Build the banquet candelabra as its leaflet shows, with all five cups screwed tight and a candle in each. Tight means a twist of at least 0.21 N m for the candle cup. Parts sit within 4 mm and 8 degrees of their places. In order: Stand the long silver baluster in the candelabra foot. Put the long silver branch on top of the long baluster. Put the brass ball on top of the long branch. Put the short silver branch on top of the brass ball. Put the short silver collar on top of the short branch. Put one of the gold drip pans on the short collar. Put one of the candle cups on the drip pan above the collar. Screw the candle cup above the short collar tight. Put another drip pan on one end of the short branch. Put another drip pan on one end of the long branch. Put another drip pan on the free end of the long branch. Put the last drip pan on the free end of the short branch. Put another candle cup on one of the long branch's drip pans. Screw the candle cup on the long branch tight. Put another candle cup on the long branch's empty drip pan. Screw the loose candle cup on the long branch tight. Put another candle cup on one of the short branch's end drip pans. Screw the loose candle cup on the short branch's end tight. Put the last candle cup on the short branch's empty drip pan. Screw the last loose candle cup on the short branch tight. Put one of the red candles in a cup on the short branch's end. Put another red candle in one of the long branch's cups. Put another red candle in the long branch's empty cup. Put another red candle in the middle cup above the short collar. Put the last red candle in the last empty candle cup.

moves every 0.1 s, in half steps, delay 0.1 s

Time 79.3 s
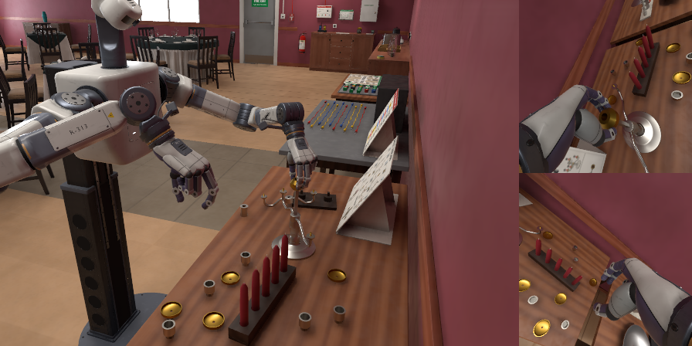C523 R466599440500600500595500469047t515516625i524578625m506578626r490541566l479539560e371575413 L533632533500600500464500593036t515480624i524429625m507429625r490457556l478458551e490606627

hold
hold
L500504500498500503500
L502512501496500509500
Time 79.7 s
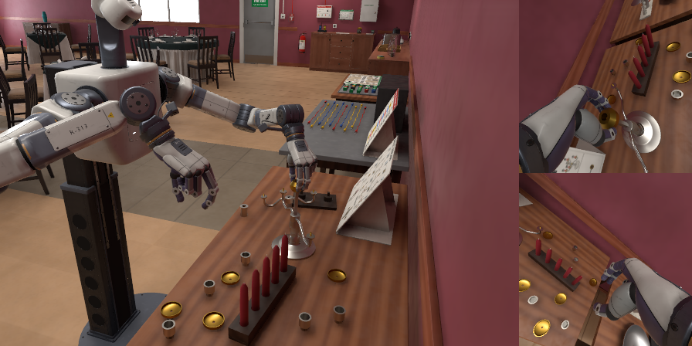C523 R466599440500600500595500469047t515516625i524578625m506578626r490541566l479539560e371575413 L533633533500600500464500593036t515480624i524429625m507429625r490457556l478458551e490607627

L502524501494500516500
L503530502491500521500
L503538502491500525500
L504544501488500528500
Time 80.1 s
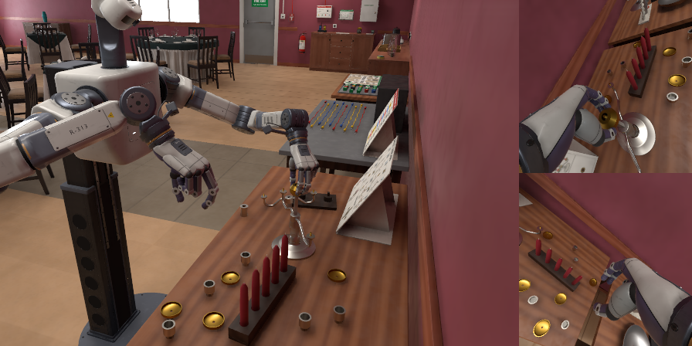C523 R467599440500600500595500469047t515516625i524578625m506578626r490541566l479539560e371575413 L533638533488599495464500593036t515480624i524429625m507429625r490457556l478458551e489610626

L506548502487500530500
L505546503488500528500
L503542502490500527500
L502536501493500522500e498508484
